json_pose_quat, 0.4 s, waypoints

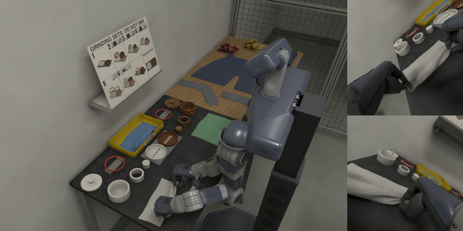R 333 205 30, 26 18 -95, 97 -1 26, 0, tips 14 30 124, 18 43 123, 6 45 63, -10 43 56, -22 42 51. L 275 393 78, 6 0 -100, -100 0 -6, 0, tips 4 -44 124, 18 -46 124, 6 -45 63, -10 -43 56, -22 -41 51. Base. Camera -92 982 1170, 38 -68 -63, -87 -49 1
{"right": {"position": [0.333, 0.205, 0.030], "rotation": [0.030, 0.692, 0.704, 0.155], "gripper": 0.000, "thumb": [0.014, 0.030, 0.124], "index": [0.018, 0.043, 0.123], "middle": [0.006, 0.045, 0.063], "ring": [-0.010, 0.043, 0.056], "little": [-0.022, 0.042, 0.051]}, "left": {"position": [0.275, 0.393, 0.078], "rotation": [0.022, -0.707, 0.706, -0.022], "gripper": 0.000, "thumb": [0.004, -0.044, 0.124], "index": [0.018, -0.046, 0.124], "middle": [0.006, -0.045, 0.063], "ring": [-0.010, -0.043, 0.056], "little": [-0.022, -0.041, 0.051]}, "base": [0.000, 0.000, 0.000]}

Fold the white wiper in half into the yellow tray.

{"right": {"thumb": [0.019, 0.063, 0.110], "index": [0.023, 0.016, 0.105], "ring": [-0.011, 0.042, 0.056]}, "left": {"position": [0.246, 0.386, 0.071], "rotation": [0.036, -0.707, 0.706, -0.034], "thumb": [0.016, -0.060, 0.119], "index": [0.020, -0.034, 0.119], "ring": [-0.010, -0.044, 0.055], "little": [-0.021, -0.041, 0.051]}}
